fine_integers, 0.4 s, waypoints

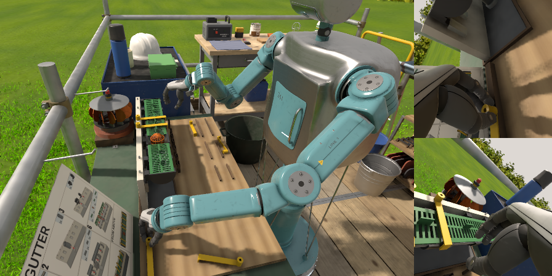R 508 -279 975, 18 -19 -96, 67 -69 27, 33, tips 15 23 124, 24 71 126, 6 70 125. L 654 237 801, 24 13 -96, -43 90 1, 9, tips 15 -34 124, 24 -57 126, 6 -58 125. Base. Camera 618 678 1456, -23 -79 -57, -97 25 4
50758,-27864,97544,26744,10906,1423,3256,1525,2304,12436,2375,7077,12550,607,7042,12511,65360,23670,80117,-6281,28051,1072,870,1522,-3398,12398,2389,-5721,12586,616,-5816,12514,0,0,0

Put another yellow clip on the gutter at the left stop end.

50781,-27849,97554,26744,10905,1422,3241,1557,2324,12395,2373,7083,12548,605,7047,12508,65414,23756,83737,-9011,27340,1411,0,1618,-4831,11957,2223,-4957,12299,594,-5168,12248,1,2,0
